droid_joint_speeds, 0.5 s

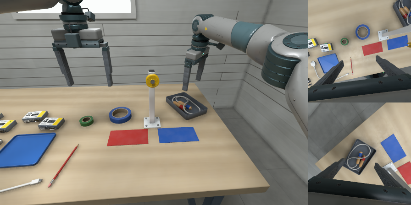R joints 111 12 -108 41 -69 91 -23, 814 -171 167, 10 1 -99, -76 64 -7, 120. L joints 130 35 -110 87 121 -97 48, 609 235 259, 0 0 -100, 0 -100 0, 128. Torso joints 571. Camera 146 3 468, 85 2 -53, 2 -100 0

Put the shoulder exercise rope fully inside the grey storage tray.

done
